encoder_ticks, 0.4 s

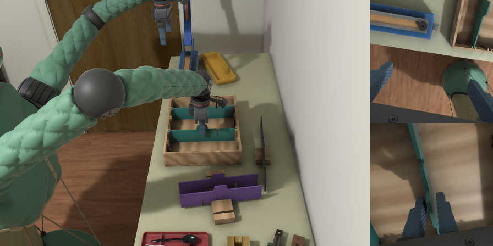R joints 125 -6 -125 87 -47 60 65, 706 263 66, 0 0 -100, 9 -100 1, 16. L joints 150 80 -117 113 111 -115 35, 542 550 319, 0 0 -100, 0 -100 0, 110. Torso joints 464. Camera 863 -846 977, -16 77 -61, 99 14 -8
3475,1975,623,3040,1514,2732,2785,16,3750,2963,712,3332,3314,739,2444,110,464

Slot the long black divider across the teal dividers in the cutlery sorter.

3494,1986,640,3035,1522,2757,2774,38,3750,2963,712,3333,3314,739,2445,110,464
